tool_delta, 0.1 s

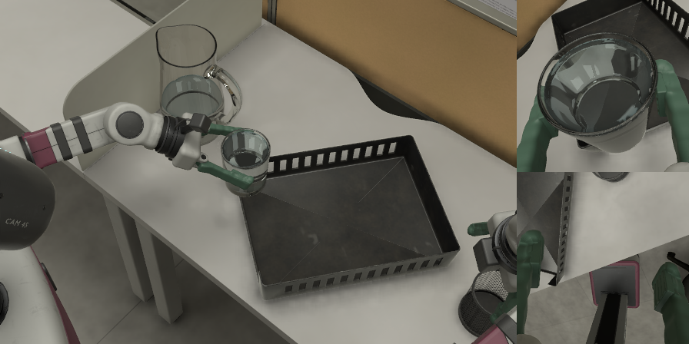R 311 776 389, 5 97 23, 13 22 -97, 100. L -7 945 686, 90 44 1, 1 0 -100, 84. Camera 1106, 2 82 57, 100 -2 0

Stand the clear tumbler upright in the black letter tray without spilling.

R499501499500500500500 L516504540499500501491
